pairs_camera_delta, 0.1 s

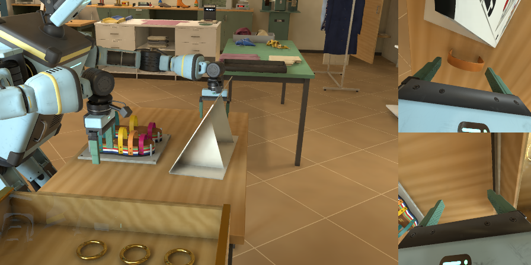R -278 56 1168, -1 93 36, -13 35 -93, 101. L 67 -75 1812, -3 96 27, -99 -5 9, 104. Base. Camera 636, 2 -93 -35

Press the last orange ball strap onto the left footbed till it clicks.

R: position x=+0 y=+0 z=+0 | L: position x=-2 y=+12 z=-5 | base forward=+0 left=+0 turn_left=+0.0
